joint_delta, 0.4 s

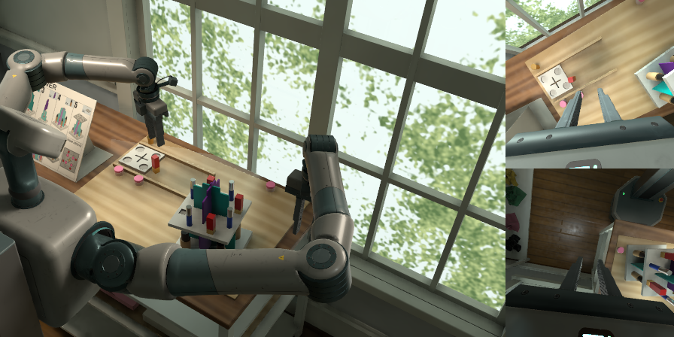R joints 128 70 -117 105 -73 101 33, 492 -481 278, -10 -1 -100, 0 100 -1, 36. L joints 102 30 -97 92 97 -85 41, 664 139 217, 8 -3 -100, -35 -94 0, 40. Torso joints 645. Base. Camera -517 -853 1372, 68 36 -64, 50 -86 5

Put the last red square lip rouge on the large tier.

R499500500500499499500500 L443524474419459547429500 B500500500
